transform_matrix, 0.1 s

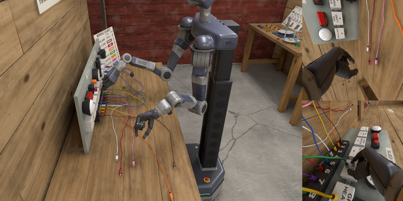R 649 12 990, 77 1 -64, -1 100 0, 10, tips 16 29 124, 15 65 126, 6 44 70, -10 41 63, -22 40 57. L 421 489 971, 33 69 -64, -90 43 0, 12, tips 15 -27 125, 15 -66 125, 6 -44 75, -10 -40 66, -21 -40 59. Base. Camera 424 1415 1733, -5 -85 -52, -100 6 0
right matrix: -0.640 -0.011 0.768 0.649 -0.006 1.000 0.010 0.012 -0.768 0.001 -0.641 0.990; gripper: 0.010; thumb: 0.016 0.029 0.124; index: 0.015 0.065 0.126; middle: 0.006 0.044 0.070; ring: -0.010 0.041 0.063; little: -0.022 0.040 0.057
left matrix: -0.278 -0.903 0.328 0.421 -0.580 0.430 0.692 0.489 -0.765 0.002 -0.643 0.971; gripper: 0.012; thumb: 0.015 -0.027 0.125; index: 0.015 -0.066 0.125; middle: 0.006 -0.044 0.075; ring: -0.010 -0.040 0.066; little: -0.021 -0.040 0.059
base: 0.000 0.000 0.000

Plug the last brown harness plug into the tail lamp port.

right matrix: -0.641 -0.012 0.767 0.646 -0.007 1.000 0.010 0.013 -0.767 0.001 -0.641 0.997; gripper: 0.011; thumb: 0.015 0.028 0.125; middle: 0.006 0.044 0.072; ring: -0.010 0.040 0.065; little: -0.022 0.040 0.058
left matrix: -0.278 -0.903 0.328 0.421 -0.580 0.430 0.692 0.489 -0.766 0.002 -0.643 0.971; index: 0.015 -0.066 0.126; middle: 0.006 -0.044 0.074; ring: -0.010 -0.040 0.065
